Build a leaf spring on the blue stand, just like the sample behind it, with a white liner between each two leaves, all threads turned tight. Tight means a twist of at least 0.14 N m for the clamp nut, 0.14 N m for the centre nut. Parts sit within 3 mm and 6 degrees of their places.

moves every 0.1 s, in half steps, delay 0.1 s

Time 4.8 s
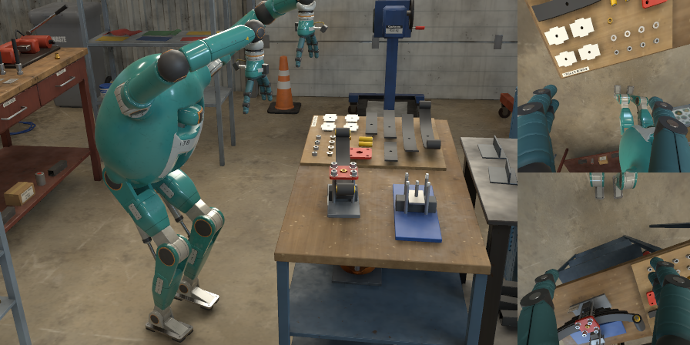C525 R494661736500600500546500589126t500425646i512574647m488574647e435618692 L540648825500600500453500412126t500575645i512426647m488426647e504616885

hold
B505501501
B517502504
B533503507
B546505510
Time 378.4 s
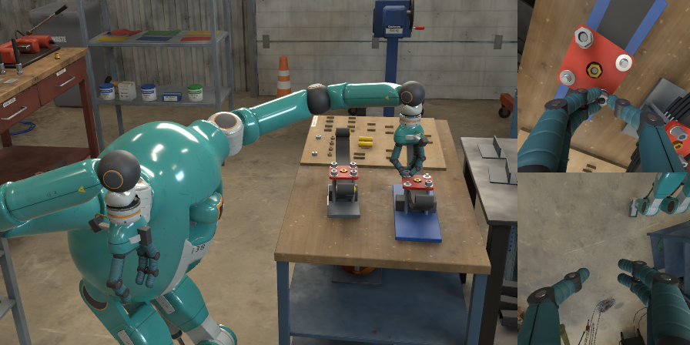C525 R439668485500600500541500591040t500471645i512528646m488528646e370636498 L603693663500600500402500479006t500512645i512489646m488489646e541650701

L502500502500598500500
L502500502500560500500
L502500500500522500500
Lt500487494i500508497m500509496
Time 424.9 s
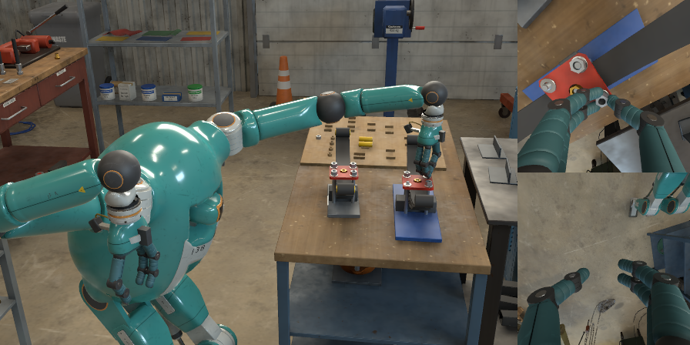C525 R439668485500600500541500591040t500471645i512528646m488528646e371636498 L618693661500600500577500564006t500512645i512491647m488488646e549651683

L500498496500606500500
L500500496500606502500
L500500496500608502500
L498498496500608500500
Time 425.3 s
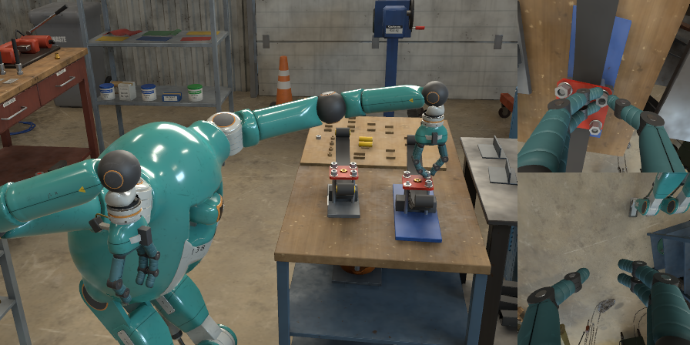C525 R439668485500600500541500591040t500471645i512528646m488528646e371636498 L619693660500600500599500490006t500512645i512491647m488488646e549651682

L498498496500606500500
L496500496500606502500
L496500498500606502500
L496500498500606502500
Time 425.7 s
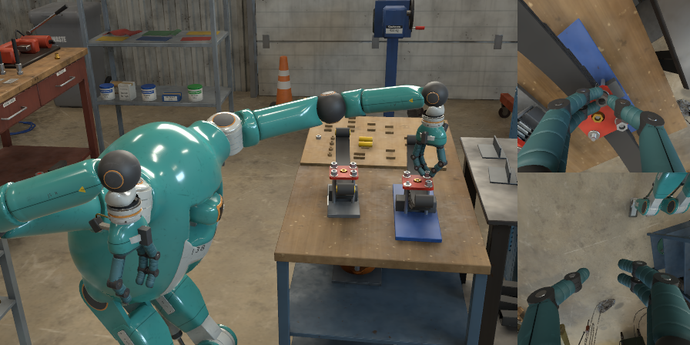C525 R439668485500600500541500591040t500471645i512528646m488528646e371636498 L619693660500600500561500421006t500512645i512491647m488488646e549651683

L496500498500606502500
L496498500500606502500
L496498500500606502500
L496500500500606502500
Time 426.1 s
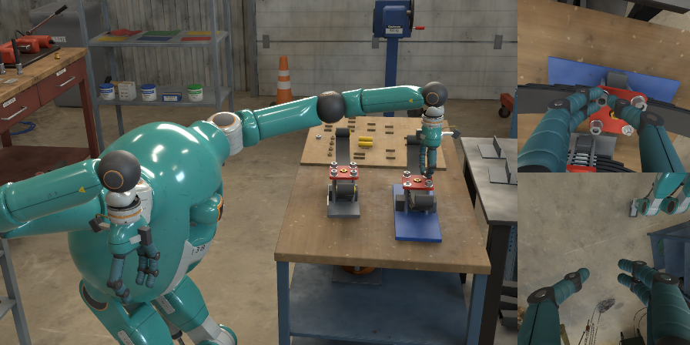C525 R439668485500600500541500591040t500471645i512528646m488528646e371636498 L618693660500600501486501401006t500512645i512491647m488488646e549651683

L496500502500608500500
L496500502498608500500
L498498502500606502500
L498498502500606502500
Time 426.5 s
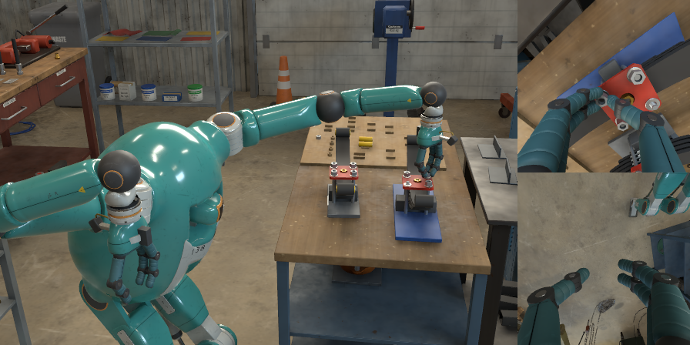C525 R439668485500600500541500591040t500471645i512528646m488528646e371636498 L618693660501600500419501441006t500512645i512491647m488488646e549651685

L500500502500606502500
L500500504500598500500
L500498502500562500500
Lt500488495i500511495m500509497
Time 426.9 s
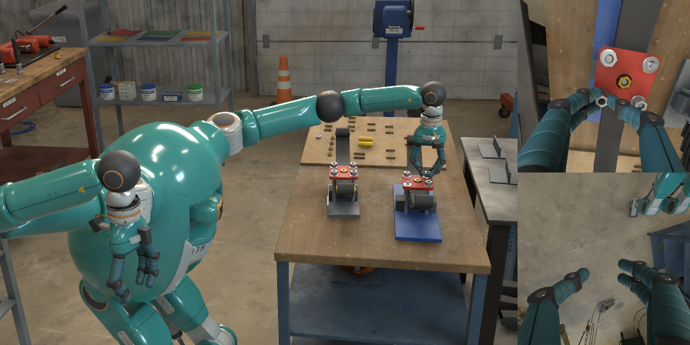C525 R439668485500600500541500591040t500471645i512528646m488528646e371636498 L617693660500600500401500515006t500512645i512491647m488488646e549651685

Lt500489496i500510496m500508497
Lt500490496i500509496m500507497
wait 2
L500500500500498500500t500494498i500505498m500504499
Lt500499500i500501500m500500501
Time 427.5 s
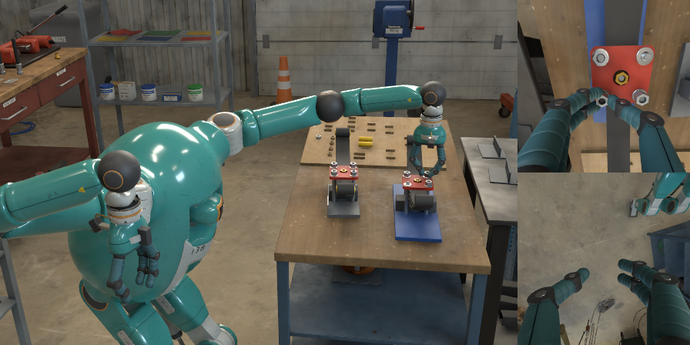C525 R439668485500600500541500591040t500471645i512528646m488528646e371636498 L617693660500600500403500524006t500513646i512491647m488488646e549651685

L500500500500498500500t500502500i500498500m500499500
Lt500503500i500497500m500497500
Lt500504499i500496499m500496499
L500500500500492500500t500506500i500492500m500493500
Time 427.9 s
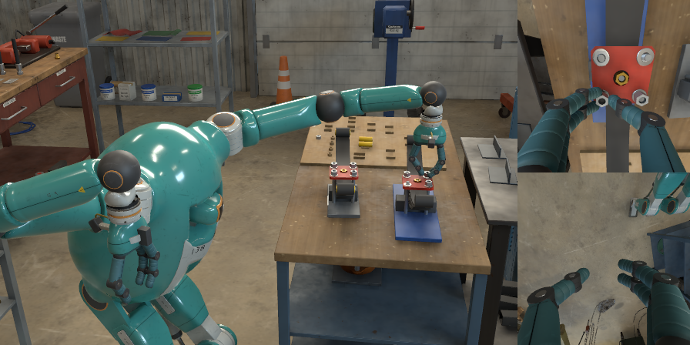C525 R439668485500600500541500591040t500471645i512528646m488528646e371636498 L617693660500600500403500523010t500515646i512489647m488486647e549651684

L500500500500454500500t500504500i500491500m500493500
L500500500500412500500i500494500m500497500
L500500498500392498500i500498500m500501500
L500500498500388498500m500502500
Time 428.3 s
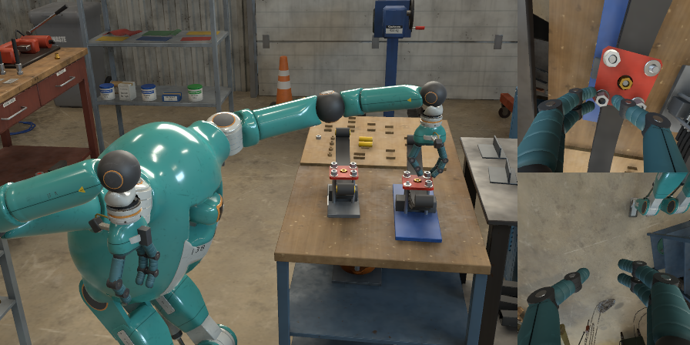C525 R439668485500600500541500591040t500471645i512528646m488528646e371636498 L617693660500600500401500489023t500520646i512481647m488479647e549651684

L500500498500388500500i500501500
L502500498500388500500
L502500498500388498500
L502500498500390498500
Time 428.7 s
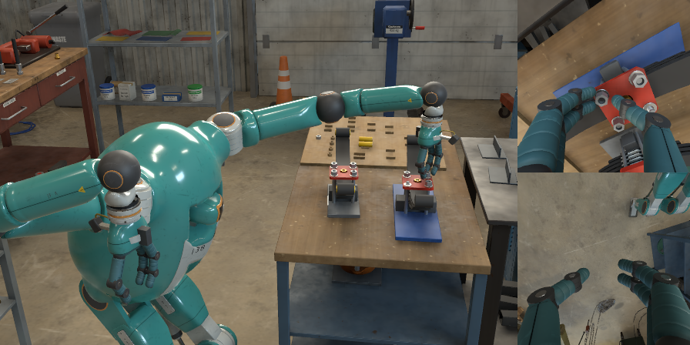C525 R439668485500600500541500591040t500471645i512528646m488528646e371636498 L618693660500600500442500418022t500520646i512481647m488481647e549651684

L502500500500388500500
L502500500500388500500
L502500500500388498500
L502500502500388498500
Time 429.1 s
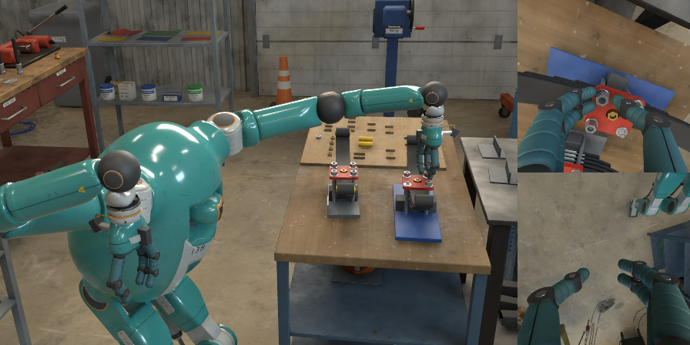C525 R439668485500600500541500591040t500471645i512528646m488528646e371636498 L618693660500600500522500402022t500520646i512481647m488481647e549651683

L502500502500388500500
L502500502500388500500
L500500502500390498500e500492504
L500500502500390498500
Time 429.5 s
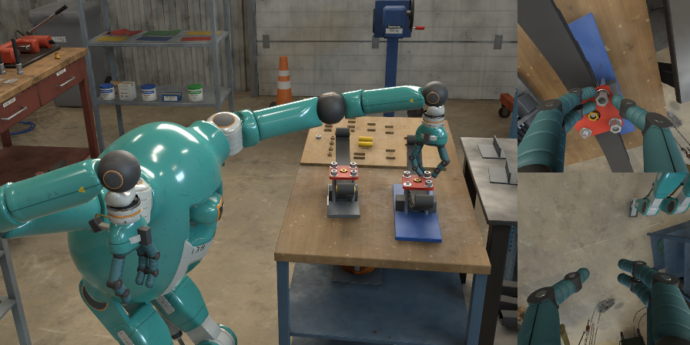C525 R439668485500600500541500591040t500471645i512528646m488528646e371636498 L619693660500600500588500452022t500520646i512481647m488481647e549651682

L500498502500388498500
L500502502500388500500
L500500502500388500500
L498500500500390500500
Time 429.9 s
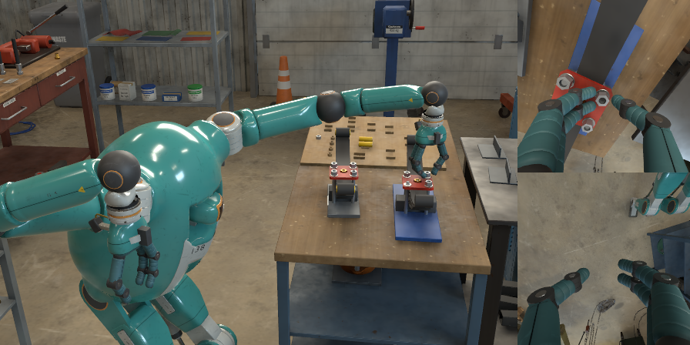C525 R439668485500600500541500591040t500471645i512528646m488528646e370636498 L619693661500600500594500533022t500520646i512481647m488481647e549651683

L498500500500388498500
L498500502500388498500
L498500502500388500500
L498500500500388500500
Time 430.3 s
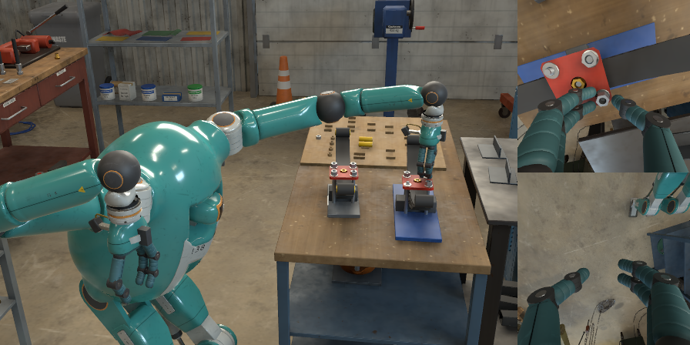C525 R439668485500600500541500591040t500471645i512528646m488528646e370636498 L618693661500600500539499592022t500520646i512481647m488481647e549651684

L498500498500390498500
L498500500500390498500
L498500500500388498500
L498500500500396500500
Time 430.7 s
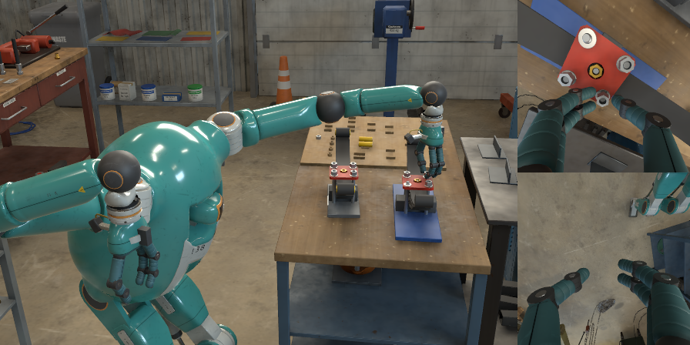C525 R439668485500600500541500591040t500471645i512528646m488528646e370636498 L618693661500600500458500591022t500520646i512481647m488481647e549651684

L498500500500436500500
L500500500500476500500
hold
hold
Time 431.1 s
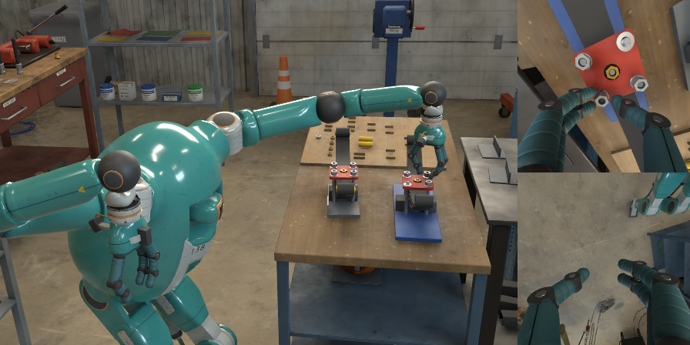C525 R439668485500600500541500591040t500471645i512528646m488528646e370636498 L618693661500600501419500559022t500520646i512481647m488481647e549651684

hold
Lt500494500i500505500m500505500
L500500500500502500500
Lt500494500i500505500m500505500
Lt500494500i500505500m500505500
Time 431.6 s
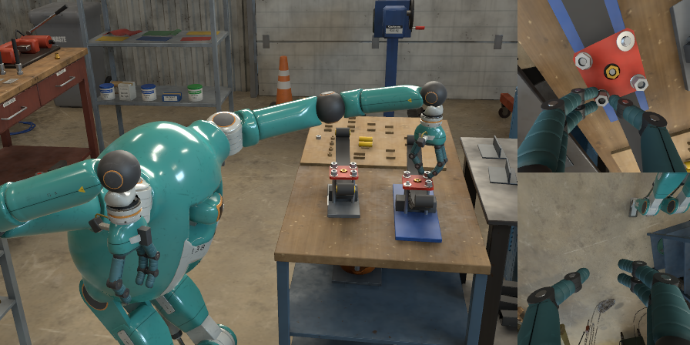C525 R439668485500600500541500591040t500471645i512528646m488528646e370636498 L618693661500600500419500559013t500515646i512485647m488485647e549651684

Lt500499500i500505500m500501500
Lt500498499i500501500m500501500
Lt500492497i500504498m500506498
L500502500500508500500t500486494i500508496m500510496
L500500500500544500500
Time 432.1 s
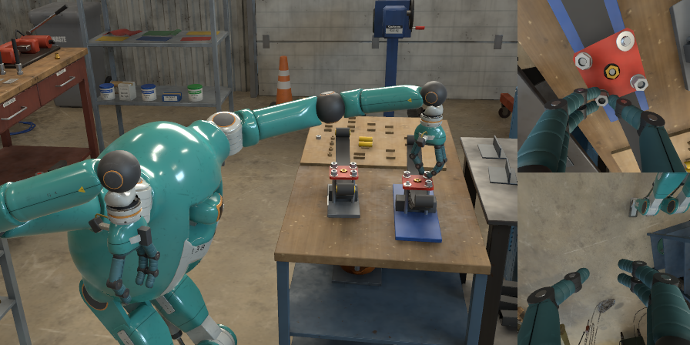C525 R439668485500600500541500591040t500471645i512528646m488528646e370636498 L618693661500600501420500560010t500514646i512487647m488486647e549651684

L502500500500582500500
L502500500500600500500
L502500500500604502500m500510496
L502500500500604502500t500486494i500509497m500511496
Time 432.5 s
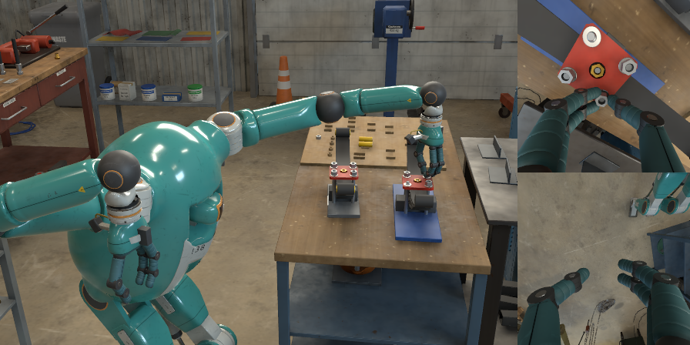C525 R439668485500600500541500591040t500471645i512528646m488528646e370636498 L618694661501600500468500595009t500513646i512488646m488486647e549651684

L502500498500604502500t500485493i500510496m500512495
L502500498500604502500t500484493m500513495
L502500498500606502500
L502500498500604500500
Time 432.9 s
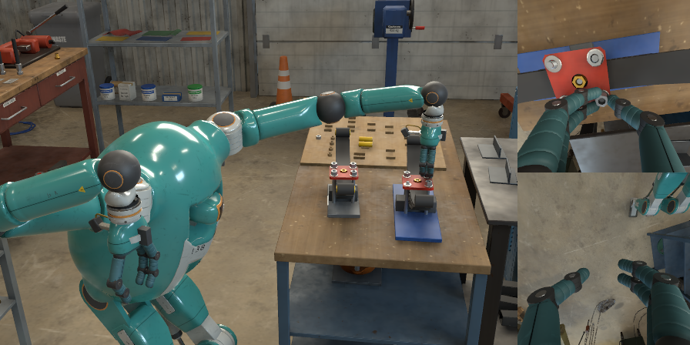C525 R439668485500600500541500591040t500471645i512528646m488528646e370636498 L618694661500600500545500590008t500513646i512489646m488487647e549651683

L500500498500604500500
L500500496500604502500
L500500496500604502500
L500500496500604500500
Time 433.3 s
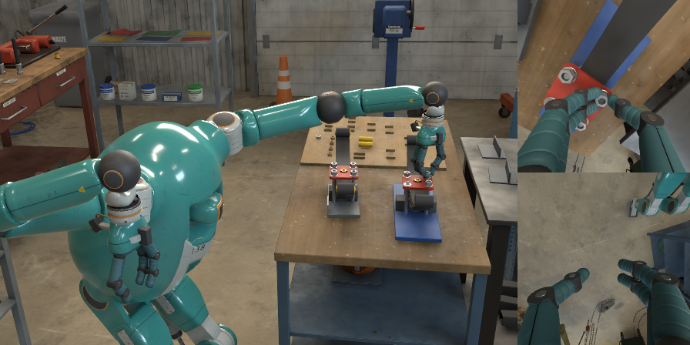C525 R439668485500600500541500591040t500471645i512528646m488528646e370636498 L619694661500600500595500532008t500513646i512489646m488487647e549651683

L498500498500606500500
L498500498500606502500
L498500498500604502500
L498498498500604502500
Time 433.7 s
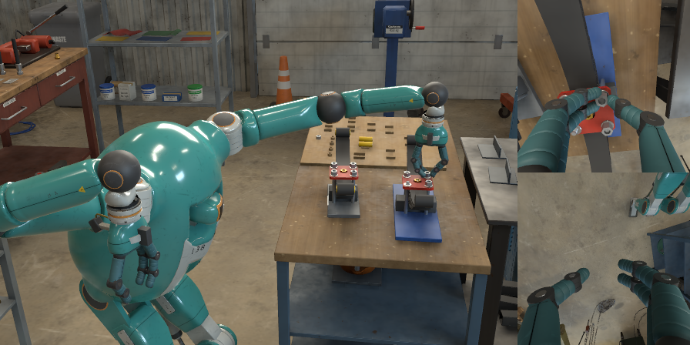C525 R439668485500600500541500591040t500471645i512528646m488528646e370636498 L619694660500600500589500455008t500513646i512489646m488487647e549651683

L496498498500604500500
L496500498500604500500
L496500500500604502500
L496500500500604502500
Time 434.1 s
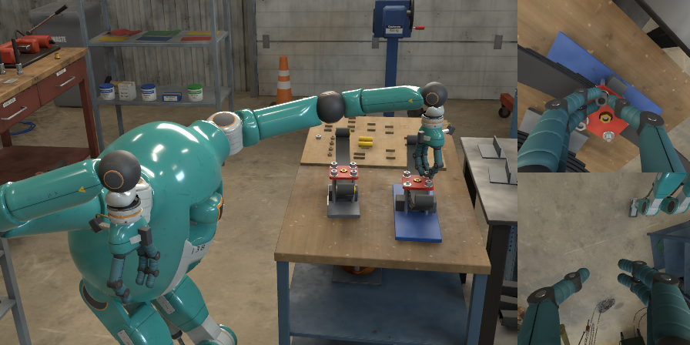C525 R439668485500600500541500591040t500471645i512528646m488528646e370636498 L618694660500600500532500405008t500512646i512489646m488487647e549651683

L498500500500604500500
L498498502500604500500
L498498502500604500500
L498500502500604502500
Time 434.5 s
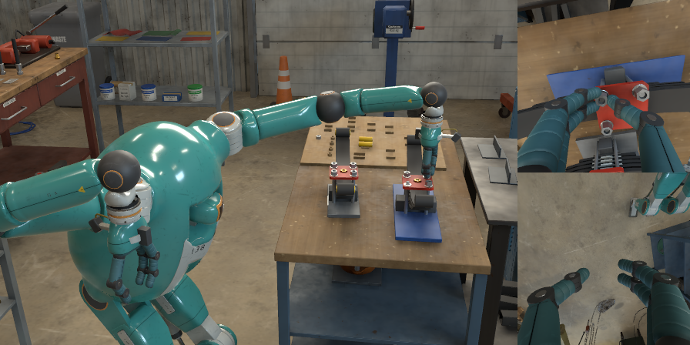C525 R439668485500600500541500591040t500471645i512528646m488528646e370636498 L618694660500600500455500410008t500512646i512489646m488487647e549651684

L498500502500604502500
L498500502500604500500
L500500502500604500500
L500500502500604500500
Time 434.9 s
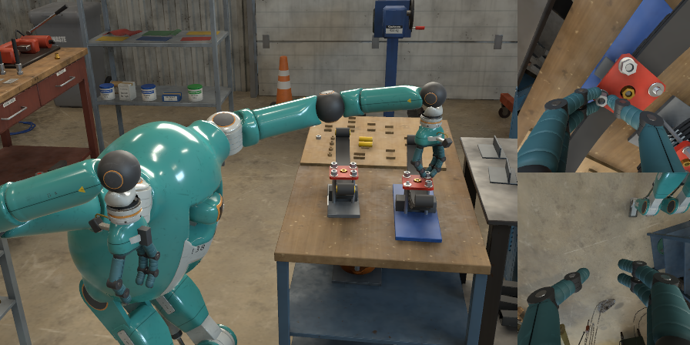C525 R439668485500600500541500591040t500471645i512528646m488528646e370636498 L617694660500600500405500468008t500512646i512489646m488487647e549651685

L500500502500598500500
L500498502500562502500
hold
hold
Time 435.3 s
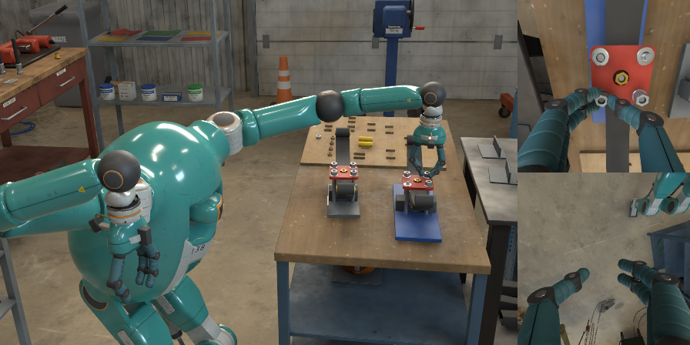C525 R439668485500600500541500591040t500471645i512528646m488528646e370636498 L617694660500600500403500524008t500512646i512489646m488487647e548651685

L500500500500500498500
hold
L500498500500500500500
hold
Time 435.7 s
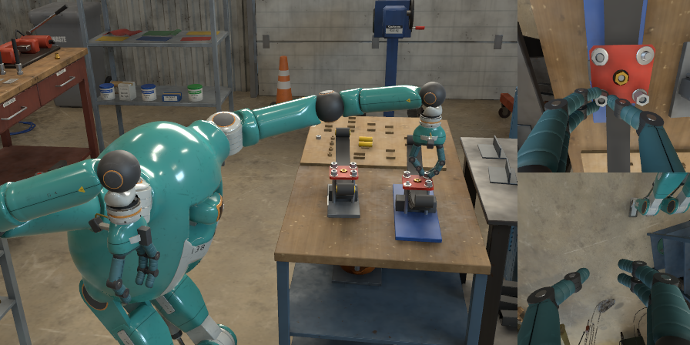C525 R439668485500600500541500591040t500471645i512528646m488528646e370636498 L617694661501600500403501524008t500512646i512489646m488487647e548651685

hold
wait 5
L500498500500498500500t500492497i500505499m500507498
L500498500500496500500t500501500i500501500m500501500
Lt500501500i500499500m500499500
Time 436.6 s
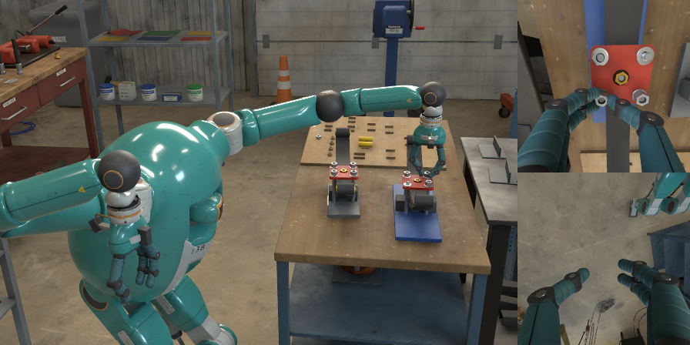C525 R439668485500600500541500591040t500471645i512528646m488528646e370636498 L617694660500600500403500523008t500513646i512488647m488486647e548651685

Lt500502500i500497500m500498500
Lt500503499i500496499m500496499
L500500500500492500500t500506499i500494499m500495499
L500500498500452500500i500495500
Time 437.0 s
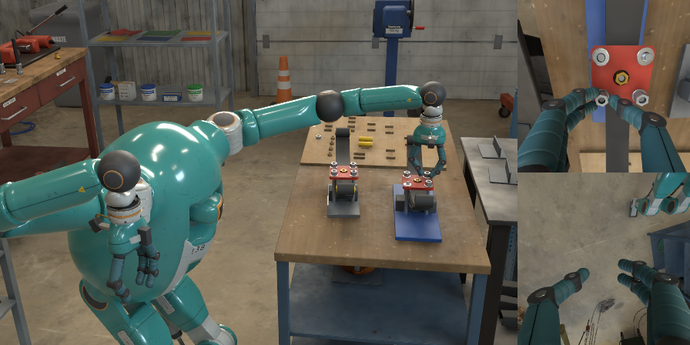C525 R439668485500600500541500591040t500471645i512528646m488528646e370636498 L617694660500600500402500522015t500516646i512485646m488483647e548651685

L500500498500410500500t500503500i500497501m500499500
L500500498500392498500
L502500498500388498500
L502500498500386500500
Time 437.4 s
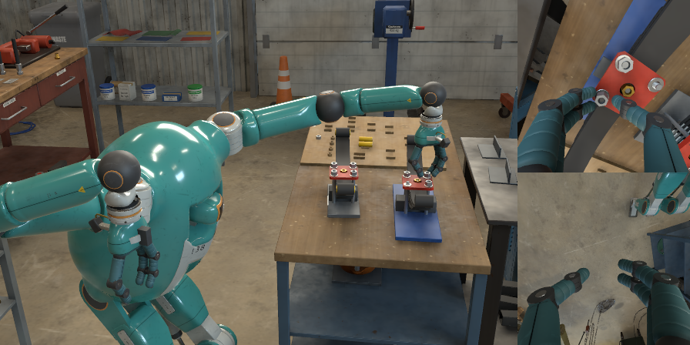C525 R439668485500600500541500591040t500471645i512528646m488528646e370636498 L617694660501600500409501458022t500520645i512481647m488481646e549651685

L502500498500386500500
L502500498500386498500
L502500498500388498500
L502500500500388498500
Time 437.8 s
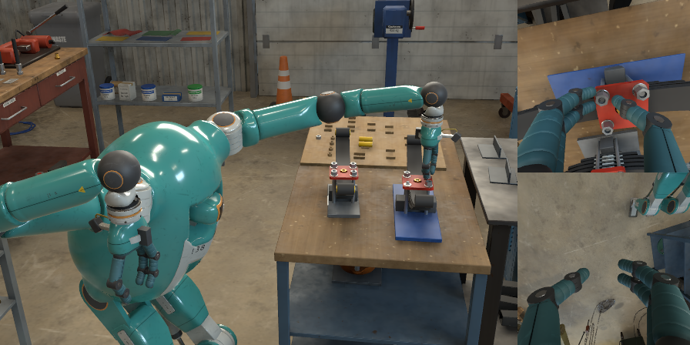C525 R439668485500600500541500591040t500471645i512528646m488528646e370636498 L618694660500600500473500404022t500520645i512481647m488481646e549651684

L502500500500386500500
L502500500500386500500
L502500500500388498500
L500500502500388498500
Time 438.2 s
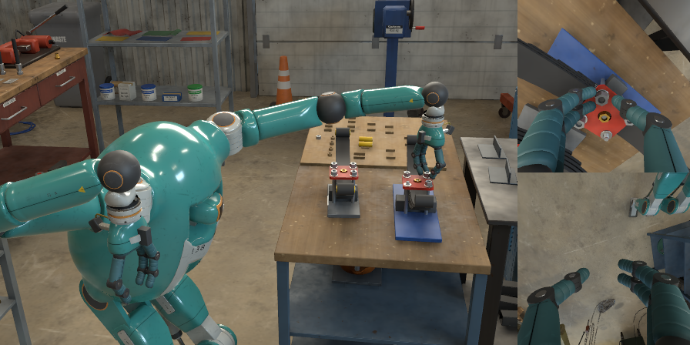C525 R439668485500600500541500591040t500471645i512528646m488528646e370636498 L618693660500600500555500416022t500520645i512481647m488481646e549651682

L500500504500386500500
L502500504500386500500
L502500502500386498500
L500500502500386498500
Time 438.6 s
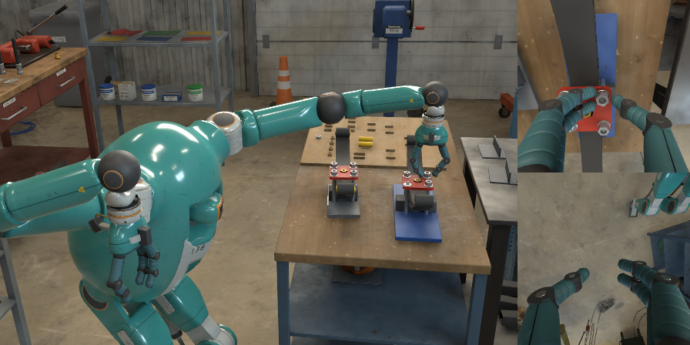C525 R439668485500600500541500591040t500471645i512528646m488528646e370636498 L619694660500600500599500486022t500520645i512481647m488481646e549651682

L498500502500388500500
L498500502500388500500e498494502
L498500500500386500500
L498498502500386498500
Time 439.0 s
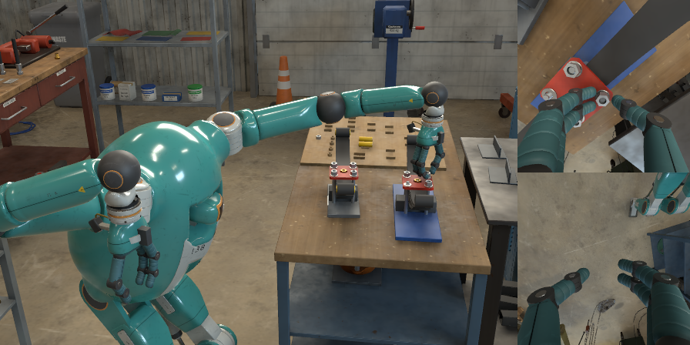C525 R439668485500600500541500591040t500471645i512528646m488528646e370636498 L618694661500600500576500565022t500520645i512481647m488481646e549651683

L498500500500388498500
L498500500500386498500
L498502500500386500500
L498500500500386500500
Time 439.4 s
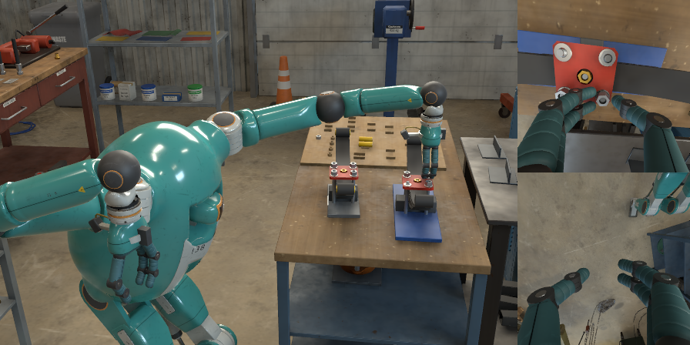C525 R439668485500600500541500591040t500471645i512528646m488528646e370636498 L618693661501600500501500600022t500520645i512481647m488481646e549651684

L498500500500394500500
L500500500500434498500
L500500500
hold
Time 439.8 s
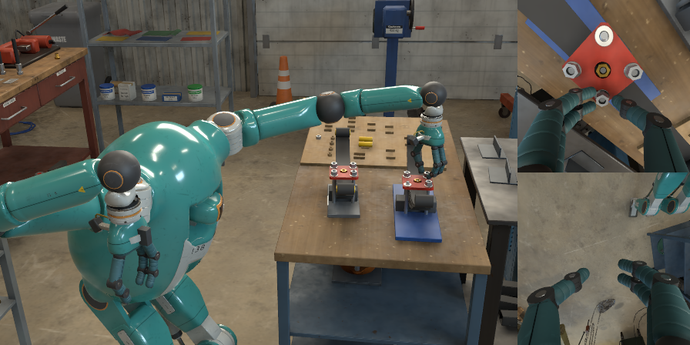C525 R439668485500600500541500591040t500471645i512528646m488528646e370636498 L618694661500600501443500582022t500520645i512481647m488481646e549651684

hold
L500500500500502500500t500496500i500505500m500504500
L500500500500504500500t500495500m500505500
Li500506500m500505500
Lt500495500i500506500m500505500
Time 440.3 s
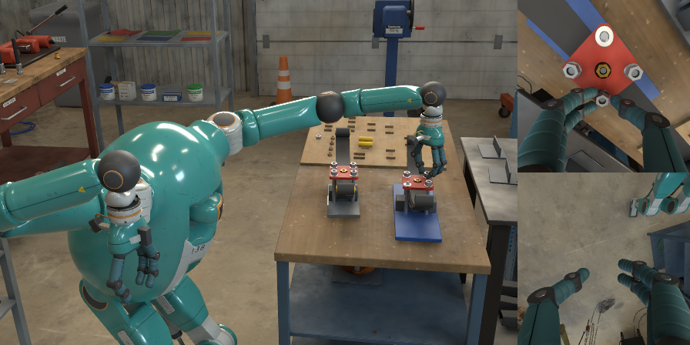C525 R439668485500600500541500591040t500471645i512528646m488528646e370636498 L618694661501600500444500583016t500517645i512484647m488484647e549651684

Lt500495500i500506500m500505500
Lt500501500i500506500m500499500
Lt500501500i500507500
L500500502500508502500t500498499i500503499m500503499
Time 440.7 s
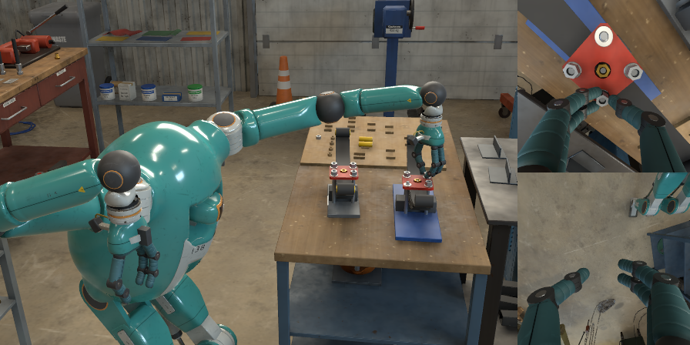C525 R439668485500600500541500591040t500471645i512528646m488528646e370636498 L618693661501600500444500583011t500515646i512489648m488486647e549651684

L500502502500544502500t500490496i500506496m500509497
L502502502500582500500t500483493i500511494m500514495
L502500502500602500500i500512494
L502500500500606502500
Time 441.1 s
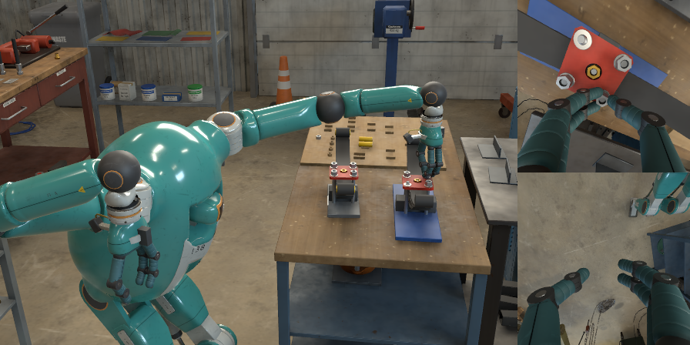C525 R439668485500600500541500591040t500471645i512528646m488528646e370636498 L618694661500600500483500599006t500513645i512491647m488488646e549651684

L502500500500606502500t500484493i500513494m500513495
L502500498500606500500t500483492i500514493m500514494
L502500498500606500500t500482491i500515493m500515494
L502500498500604500500
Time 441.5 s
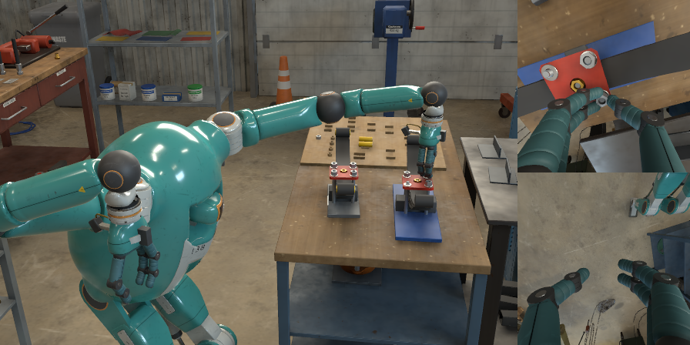C525 R439668485500600500541500591040t500471645i512528646m488528646e370636498 L618694661500600500559500581006t500512645i512491646m488488646e549651684

L502500498500604502500
L500500496500606502500
L500500496500606500500
L500498496500606500500
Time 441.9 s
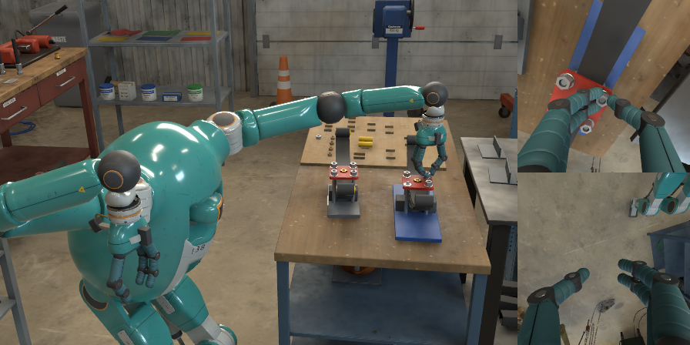C525 R439668485500600500541500591040t500471645i512528646m488528646e370636498 L619694661500600500599500515005t500512645i512491646m488489646e549651683

L498498496500606500500
L498500496500606500500
L498500496500606502500
L498500498500604502500
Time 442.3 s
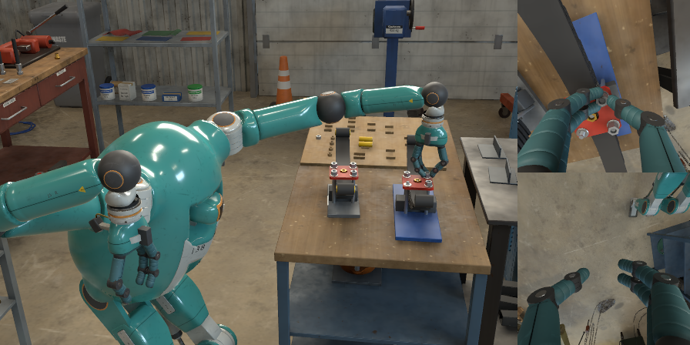C525 R439668485500600500541500591040t500471645i512528646m488528646e370636498 L619694660500600500580500440005t500512645i512491646m488489646e549651683

L498498498500604500500
L496498498500606500500
L496500498500606502500t500484493i500513494m500512495
L496500500500602502500t500483492i500514494m500513495
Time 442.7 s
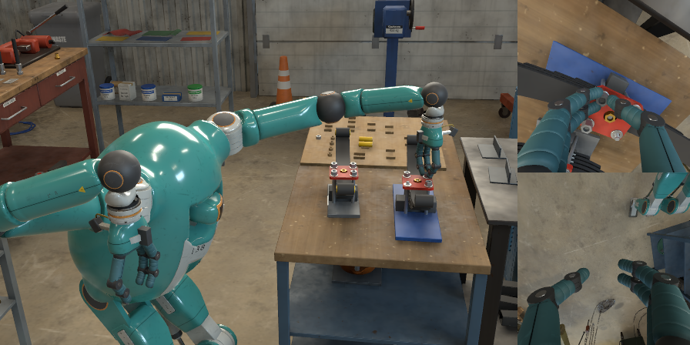C525 R439668485500600500541500591040t500471645i512528646m488528646e370636498 L618694660500600500514500401005t500512645i512491647m488489646e549651683

L500500500500478500500t500482491i500515493m500514494
Li500517492m500513494
Li500516493
hold
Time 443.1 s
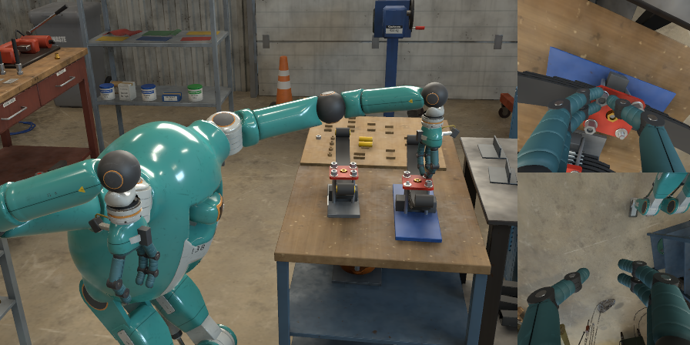C525 R439668485500600500541500591040t500471645i512528646m488528646e370636498 L618694660500600500514500401005t500512645i512491646m488489646e549651683

hold
Lt500487494i500510495m500510496
Lt500496499i500503499m500503499
Lt500501500i500499500m500499500
Lt500502500i500498500m500498500
Lt500503500i500497500m500497500
Lt500504500i500494500m500496500
Lt500506500i500490500m500493500
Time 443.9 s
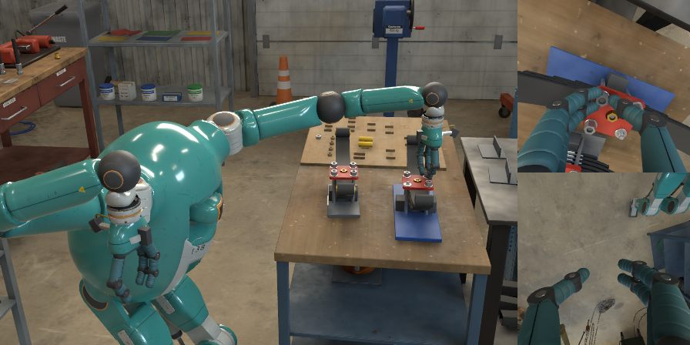C525 R439668485500600500541500591040t500471645i512528646m488528646e370636498 L618694660500600500514500401011t500516645i512488647m488486647e549651683

Lt500504500i500490500
Lt500502500i500494500m500497500
Li500499500
hold
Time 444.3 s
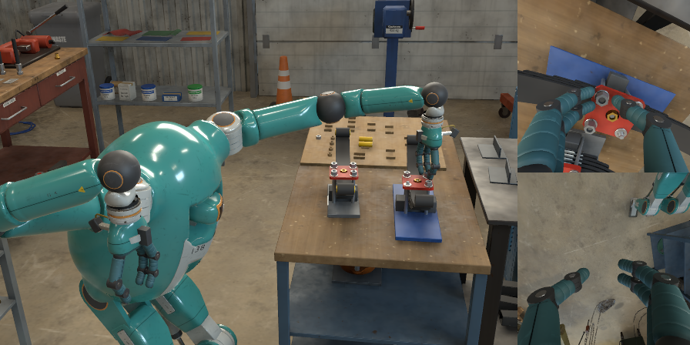C525 R439668485500600500541500591040t500471645i512528646m488528646e370636498 L618694660500600500514500401023t500520645i512480647m488481647e549651683

Li500502500
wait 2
L500468500
L500434500
L498414498
L498416500
